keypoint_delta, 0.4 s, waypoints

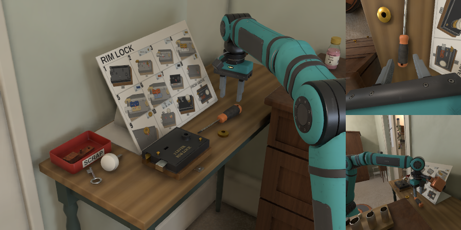R 190 642 1245, -1 100 0, -87 0 49, 46. Base. Camera 725, 0 50 87, 100 -1 0

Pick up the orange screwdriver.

R513525519491500486512501513 B500500500
